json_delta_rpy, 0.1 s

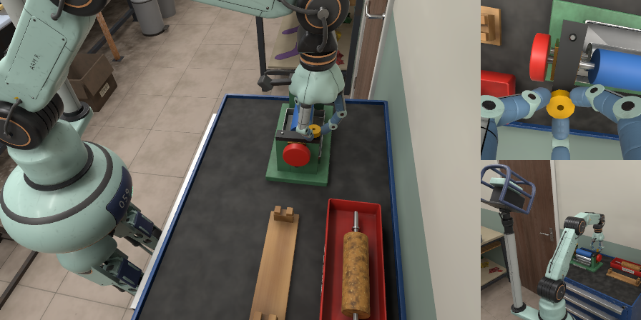R 603 -24 1108, 0 -1 -100, 50 87 0, 22, tips 0 -20 145, 17 9 146, -17 9 146. Base. Camera 542 -523 1572, -13 67 -74, 99 6 -12

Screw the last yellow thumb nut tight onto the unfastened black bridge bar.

{"arm": {"rotation": {"roll": -0.1, "pitch": -0.1, "yaw": -12.9}, "grip": 0.05}}
